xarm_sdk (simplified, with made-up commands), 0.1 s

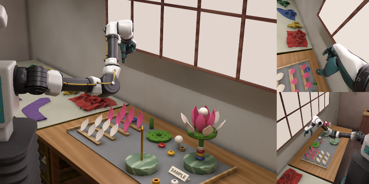R 498 -562 392, 11 4 -99, 97 -20 10, 39, tips 15 10 124, 15 84 125, 6 43 74, -10 40 66, -22 39 59. Base. Camera -1538 -480 915, 94 -7 -33, -7 -100 1
arm.set_servo_cartesian([498.2, -562.1, 392.0, 174.2, -3.7, 78.6])
arm.set_gripper_position(343)
arm.move_thumb(14.7, 9.8, 124.5)
arm.move_index(15.2, 83.6, 125.3)
arm.move_middle(6.1, 43.4, 74.3)
arm.move_ring(-10.1, 40.2, 66.2)
arm.move_little(-21.8, 39.0, 59.4)
base.move(0.0, 0.0, 0.0)

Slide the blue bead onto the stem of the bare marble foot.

arm.set_servo_cartesian([498.2, -561.5, 367.9, 174.3, -3.7, 78.6])
arm.set_gripper_position(344)
arm.move_thumb(14.7, 9.7, 124.4)
arm.move_index(15.2, 83.8, 125.3)
arm.move_middle(6.1, 43.5, 74.0)
arm.move_ring(-10.2, 39.8, 65.7)
arm.move_little(-21.5, 39.0, 59.4)
base.move(-0.2, -0.2, 0.0)
